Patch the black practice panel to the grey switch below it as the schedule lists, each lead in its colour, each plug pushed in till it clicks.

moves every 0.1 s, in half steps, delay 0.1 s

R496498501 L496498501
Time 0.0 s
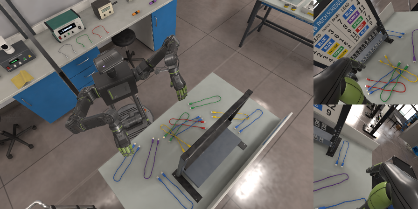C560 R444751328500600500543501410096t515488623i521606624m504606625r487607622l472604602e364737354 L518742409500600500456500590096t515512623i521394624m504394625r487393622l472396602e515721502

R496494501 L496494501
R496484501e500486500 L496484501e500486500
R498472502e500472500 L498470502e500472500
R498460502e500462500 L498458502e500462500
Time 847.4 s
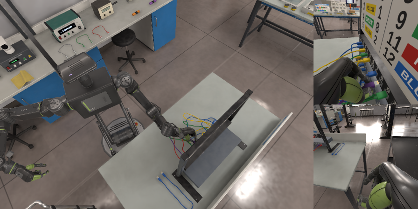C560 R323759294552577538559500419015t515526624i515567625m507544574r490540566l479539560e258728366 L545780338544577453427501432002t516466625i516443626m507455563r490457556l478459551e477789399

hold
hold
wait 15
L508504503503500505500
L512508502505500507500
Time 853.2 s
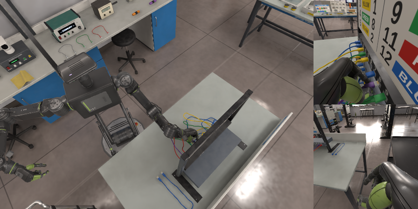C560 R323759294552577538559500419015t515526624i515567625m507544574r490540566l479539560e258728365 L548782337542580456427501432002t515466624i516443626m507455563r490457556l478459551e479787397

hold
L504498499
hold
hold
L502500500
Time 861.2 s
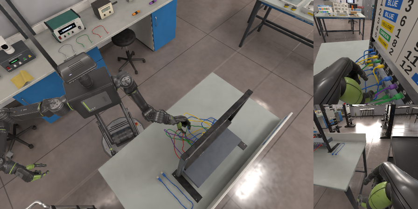C560 R323759294552577538559500419015t515526624i515567625m507544574r490540566l479539560e258728365 L533766352543577452426500433015t515474624i515433625m506456574r490460566l479461559e470792395

Re500526498 Le500500500
Re503530496
Re503530496 L501500504
Re503530496
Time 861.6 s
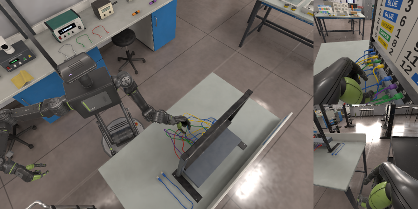C560 R323759294552577538559500419015t515526624i515567625m506544574r490540566l479539560e258734365 L533766352543577452426500433015t515474624i515433625m506456574r490460566l479461559e470792396

Re502528498
Re505532495
Re505532495
Re505530497
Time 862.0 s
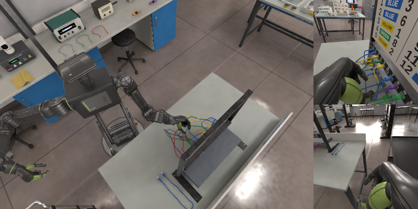C560 R323759294552577538559500420015t515526624i515567625m506544574r490540566l479539560e259740364 L533766352543577452426500433015t515474624i515433625m506456574r490460566l479461559e469792396

Re507534493
Re507532495
Re509534493
Re511538492
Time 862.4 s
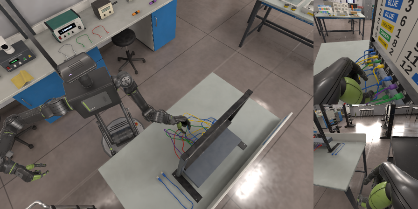C560 R323759294552577538559500420015t515526624i515567625m507544574r490540566l479539560e260747363 L533766352543577452426500433015t515474624i515433625m506456574r490460566l479461559e470792396

Re512534490
R500498502e514538490
Re516538486
Re520544487
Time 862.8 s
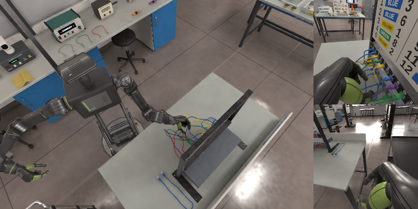C560 R323759294552577538559500420015t515526624i515567625m507544574r490540566l479539560e263755360 L533766352543577452426500433015t515474624i515433625m506456574r490460566l479461559e470792396

Re523542483
Re525542482
R502498502500502500500e527542480
Re527536482
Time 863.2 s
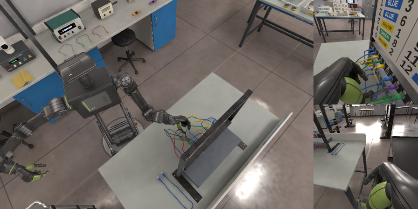C560 R323759294552577538559500420015t515526624i515567625m507544574r490540566l479539560e269765356 L533766352543577452426500433015t515474624i515433625m506456574r490460566l479461559e470792396

hold
hold
hold
hold
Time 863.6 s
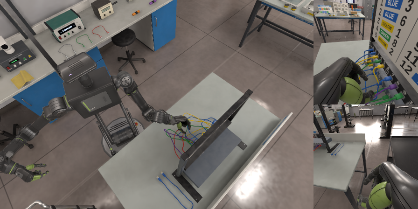C560 R323760294552577538559500419015t515526624i515567625m507544574r490540566l479539560e271767355 L533766352543577452426500433015t515474624i515433625m506456574r490460566l479461559e469792396

B500501501
B501508504
B503519511
B504531518
B505542524
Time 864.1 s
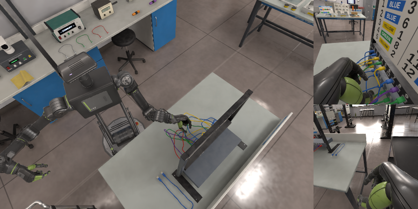C560 R329760294552576539561500420015t515526624i515567625m506544574r490540566l479539560e280767354 L538765357545576453428500431015t515474624i515433625m506456574r490460566l479461559e477792401

B506551528
B507557532
B507561535
B506563537
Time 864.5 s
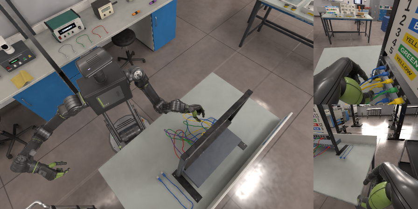C560 R363759299547577543567500426015t515526624i515567625m507544574r490540566l479539560e308767353 L566766380548577458434500425015t515474624i515433625m506456574r490460566l479461559e501792419

B506563537
B507561535
B506555531
B505548527
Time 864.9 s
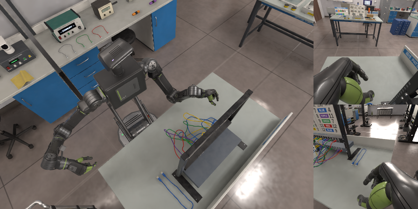C560 R401759308543577548575500434015t515526624i515567625m507544574r490540566l479539560e340767356 L594766410552577463442500418015t515474624i515433625m506456574r490460566l479461559e524792441

B505539522
B504528516
B502516509
hold
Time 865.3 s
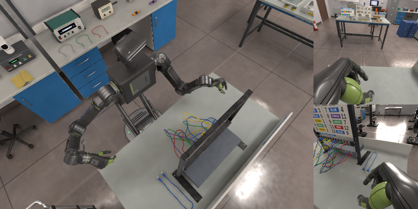C560 R422759315539577550579500438015t515526624i515567625m506544574r490540566l479539560e355767358 L609767428554577466447499415015t515474624i515433625m506456574r490460566l479461559e535792452

hold
hold
hold
hold
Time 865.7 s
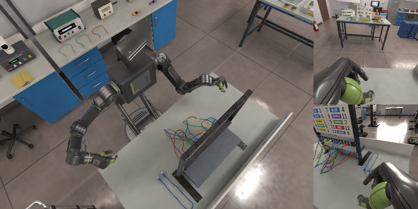C560 R421760314540576551579500439015t515526624i515567625m507544574r490540566l479539560e355767358 L607766428555577466447500415015t515474624i515433625m506456574r490460566l479461559e535792452

hold
hold
hold
hold
